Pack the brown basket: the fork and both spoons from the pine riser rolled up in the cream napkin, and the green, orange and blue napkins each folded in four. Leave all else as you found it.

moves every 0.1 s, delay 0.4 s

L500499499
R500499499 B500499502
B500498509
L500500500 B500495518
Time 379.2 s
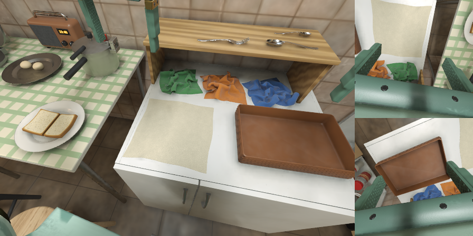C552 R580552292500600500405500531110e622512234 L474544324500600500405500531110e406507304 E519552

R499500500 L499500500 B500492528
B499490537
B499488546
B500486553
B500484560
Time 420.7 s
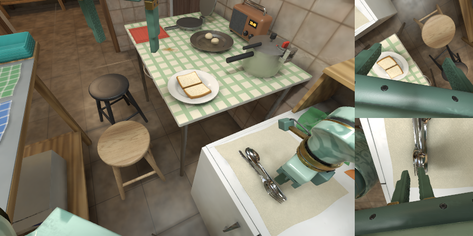C552 R568615283500600499582500557016e625543241 L474545324500600500405500531110e405507303 E519552

R493499505500496500500 B504507479
R492499505500496500500 B504507478
R492500505501496501500 B504507478
R492500505501495501500 B504508477
R492499505500495500500 B504508477
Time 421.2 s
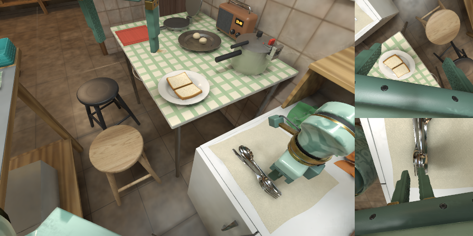C552 R565615285500600499578500562016e623543244 L474545324500600500405500531110e406507304 E519552

R492499505500495500500 B504508476
R491499505500495500500 B505508476
R491500505500495500500 B505508475
R491500505500495500500 B505509475
R491500505500495500500 B504509475
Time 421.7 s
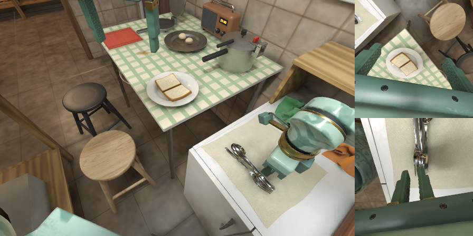C552 R561615289500600499572500569016e620543250 L474545324500600500405500531110e405507303 E519552

R490499505500495500500 B504509475
R490499504500495500500 B505508474
R490499504501495500500 B505508474
R490500505501495500500 B505509474
R490499504500495500500 B505509474
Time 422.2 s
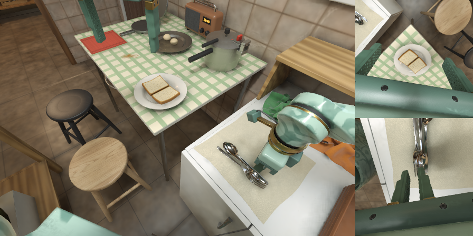C552 R556615291500600499565501576016e616543255 L474545324500600500405500531110e405507303 E519552

R490499503500495500500 B505509474
R490500504500495500500 B505509474
R490500504500495500500 B505509474
R489499503500495500500 B505509474
R490499502500495500500 B505508475
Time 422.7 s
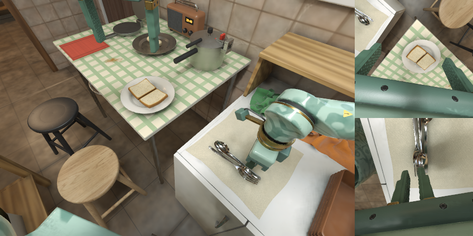C552 R551615294500600499559500581016e612542258 L474545324500600500405500531110e406507304 E519552

R490500502500495500500 B504508475
R490500503500495501500 B504509475
R489499502500495501500 B505509475
R489499502501495500500 B505508475
R490500502501495500500 B504508476
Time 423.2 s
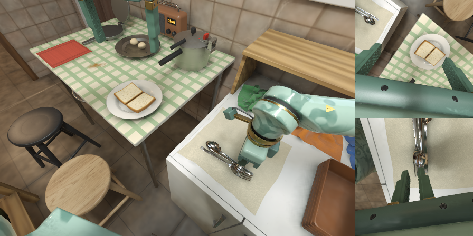C552 R546615295501600499551500586016e608542263 L474545324500600500405500531110e406507304 E519552

R491500501500495500500 B504508476
R490499501500495500500 B505508476
R490499502500495500500 B505508477
R491500502500496500500 B504508477
R491499501500496500500 B504508478
